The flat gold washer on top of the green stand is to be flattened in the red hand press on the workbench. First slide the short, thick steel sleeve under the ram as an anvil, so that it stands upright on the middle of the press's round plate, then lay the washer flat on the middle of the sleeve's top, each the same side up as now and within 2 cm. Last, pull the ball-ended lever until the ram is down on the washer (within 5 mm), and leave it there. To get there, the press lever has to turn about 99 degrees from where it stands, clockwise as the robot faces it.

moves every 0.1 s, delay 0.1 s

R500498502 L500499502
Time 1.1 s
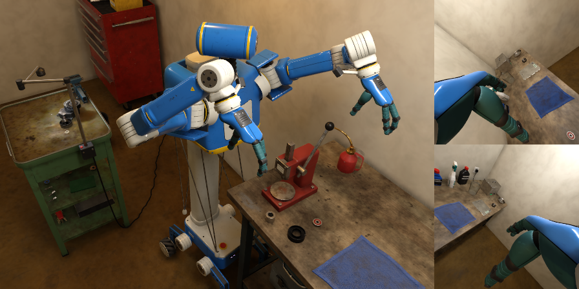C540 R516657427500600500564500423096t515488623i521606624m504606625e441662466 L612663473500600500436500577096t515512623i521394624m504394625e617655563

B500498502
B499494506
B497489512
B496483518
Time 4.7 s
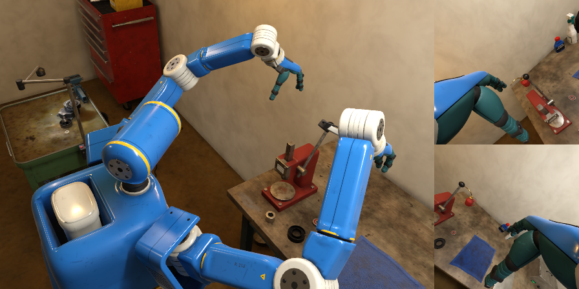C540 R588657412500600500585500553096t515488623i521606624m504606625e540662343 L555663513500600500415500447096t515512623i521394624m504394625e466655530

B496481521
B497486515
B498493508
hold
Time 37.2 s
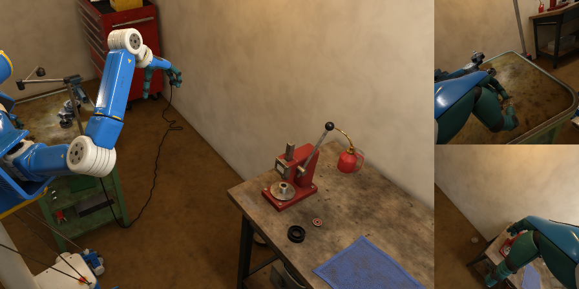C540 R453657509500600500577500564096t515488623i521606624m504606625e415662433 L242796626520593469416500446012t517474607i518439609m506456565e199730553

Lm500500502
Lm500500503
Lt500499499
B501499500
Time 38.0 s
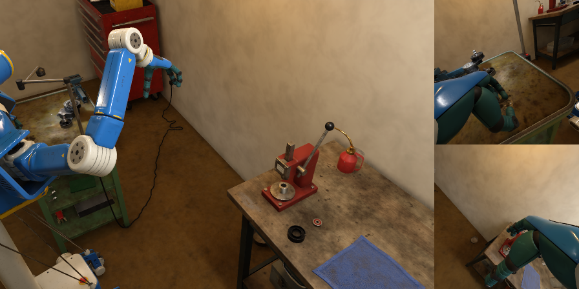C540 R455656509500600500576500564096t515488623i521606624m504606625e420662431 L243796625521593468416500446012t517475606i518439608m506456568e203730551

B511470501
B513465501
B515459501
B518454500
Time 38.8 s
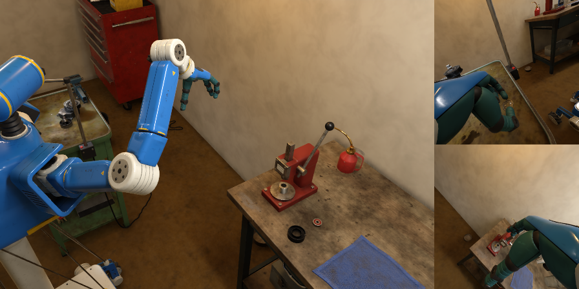C540 R490657490500600500576500565096t515488623i521606624m504606625e455662412 L277796605520593468416500446012t517475606i518439608m506456568e238730530

B524436501
B525434501
B525433501
B526431501
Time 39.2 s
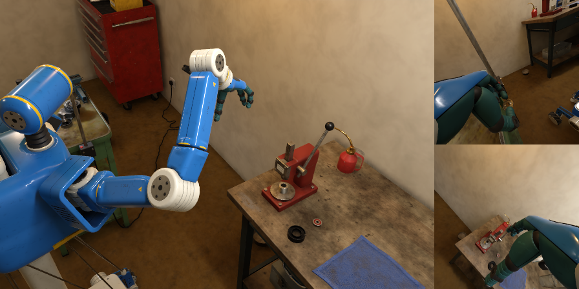C540 R516657475500600500576500565096t515488623i521606624m504606625e482662397 L302796591520593469416500446012t517475606i518439608m506456568e264730515

B526431501
B526432501
B526432501
B525434501
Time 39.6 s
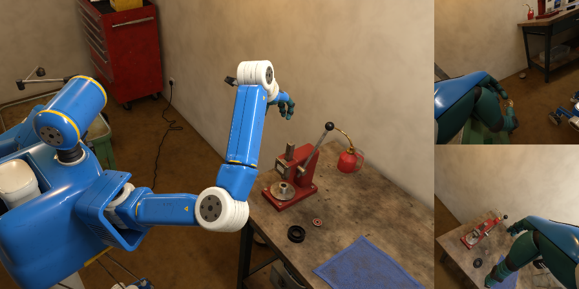C540 R544657461500600500576500565096t515488623i521606624m504606625e510662383 L330796575520593469416500445012t517475606i518439608m506456568e292730500

B524436501
B523439501
L498500500 B523441501
B521446501
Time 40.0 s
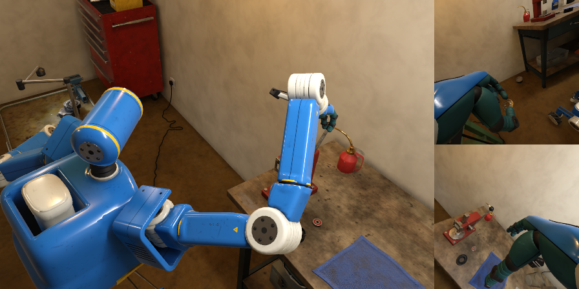C540 R567657448500600500576500565096t515488623i521606624m504606625e530662372 L353796562520593469416500445012t517475606i518439608m506456568e311730489

B519448500
B518452500
B516458501
B514464501
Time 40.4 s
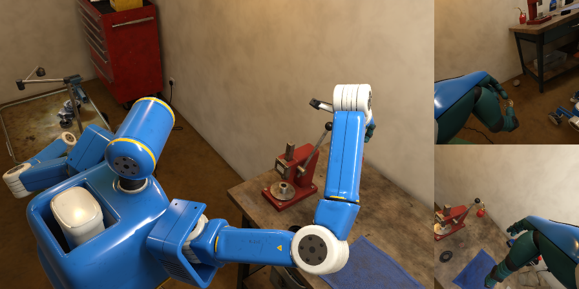C540 R589657437500600500576500565096t515488623i521606624m504606625e551662361 L374796551520593469416500445012t517475606i518439608m506456568e333730478

B512469500
B509475500
B507481500
B505487500
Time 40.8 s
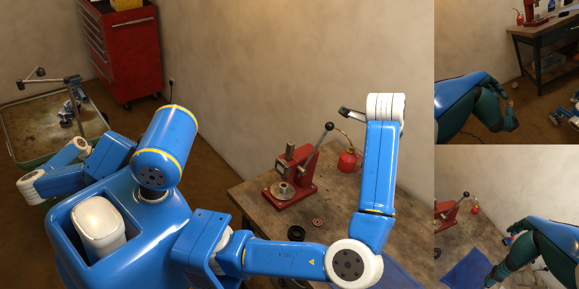C540 R603658429500600500576500566096t515488623i521606624m504606625e566662353 L388795543520593469417500445012t517475606i518439608m506456568e347730470

B503493500
hold
hold
hold
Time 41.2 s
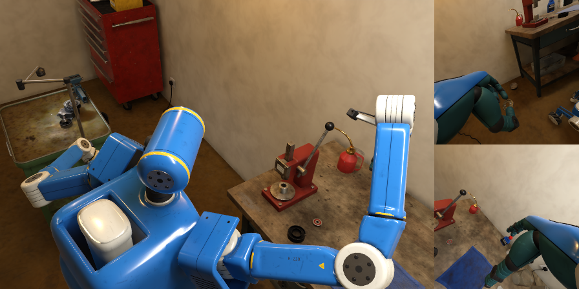C540 R605657428500600500576500566096t515488623i521606624m504606625e568662352 L390795542520593469417500445012t517475606i518439608m506456568e349730469

hold
hold
hold
L509497498
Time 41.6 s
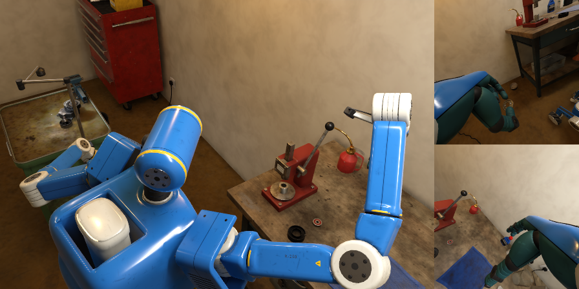C540 R604657429500600500576500566096t515488623i521606624m504606625e568662352 L390796542521593469417500445012t517475606i518439608m506456568e349730469

L519495498499499499500
L532493497498499498500
L542492497498498498500
L550491496498498498500
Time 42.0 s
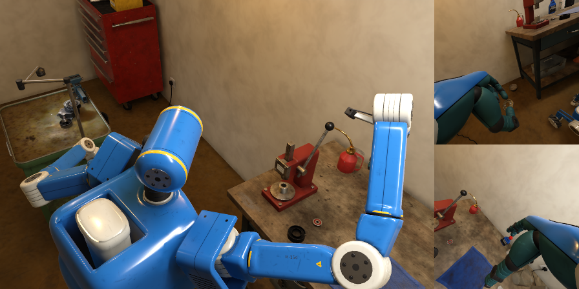C540 R604657429500600500576500566096t515488623i521606624m504606625e568662352 L397794542522592468417500444012t517475606i518439608m506456568e349730469

L553490496498498498500
L555489495498498497500e502500515
L554489495497498497500e503500518
L554489496497498497500
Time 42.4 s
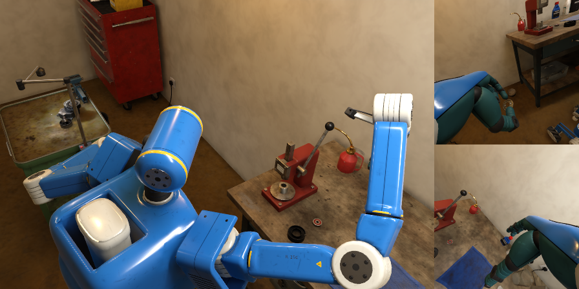C540 R605657429500600500576500566096t515488623i521606624m504606625e568662352 L418791540525590465419500442012t517475606i518439608m506456568e350731473

L555489496498498497500
L555489496498498497500
L554489495497498497500
L554489495497497498500
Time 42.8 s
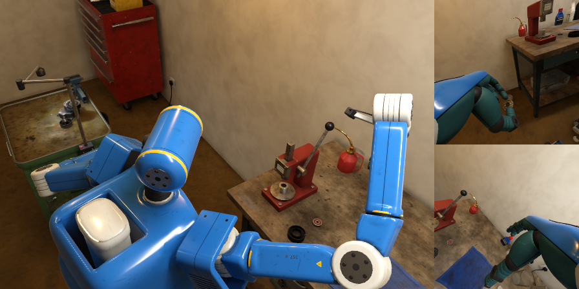C540 R605657429500600500576500566096t515488623i521606624m504606625e568662352 L444786538530588462420501440012t517475606i518439608m506456568e354733486

L554490496497497498500
L554490496498498497500
L554489496498498497500
L554489495498498497500t500498499i501503499
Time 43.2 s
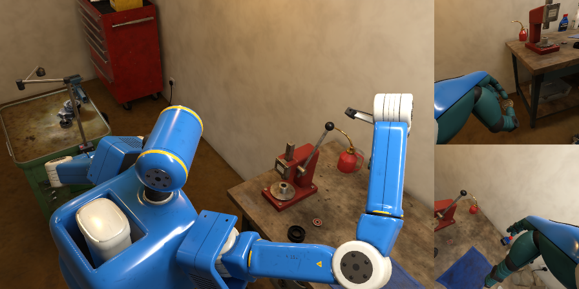C540 R605657429500600500576500566096t515488623i521606624m504606625e568662352 L463783536533586460422501437012t517475606i518439608m506456568e359735496

L554489495497497497500t500497499i501504499m500500499
L553489495497497497500m500500498
L555489496497497497500
L555489496498498498500
